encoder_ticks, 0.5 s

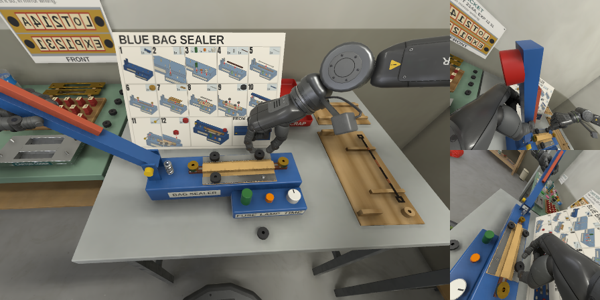R joints 142 43 -134 112 -41 38 138, 449 -114 102, 0 0 -100, 19 98 0, 13, tips 11 28 124, 17 67 126, 6 45 63, -10 41 57, -22 41 51. L joints 97 97 -83 117 164 -36 11, 432 270 243, -3 -99 -17, -100 3 0, 16, tips 16 -24 124, 15 -66 126, 6 -45 62, -10 -43 55, -22 -41 51. Torso joints 172. Base. Head -4 40. Camera 166 -4 447, 64 -6 -77, -7 -100 1
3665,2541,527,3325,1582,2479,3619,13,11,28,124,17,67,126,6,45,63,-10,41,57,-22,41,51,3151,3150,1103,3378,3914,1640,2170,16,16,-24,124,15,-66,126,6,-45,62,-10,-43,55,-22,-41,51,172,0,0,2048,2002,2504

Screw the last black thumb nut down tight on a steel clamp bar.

3506,2471,741,3211,1679,2928,3050,20,14,23,124,16,71,126,6,44,73,-10,40,62,-21,39,58,3152,3151,1106,3379,3912,1639,2173,1,18,-39,121,17,-51,122,6,-45,62,-10,-43,55,-21,-41,51,171,0,0,2048,2002,2503
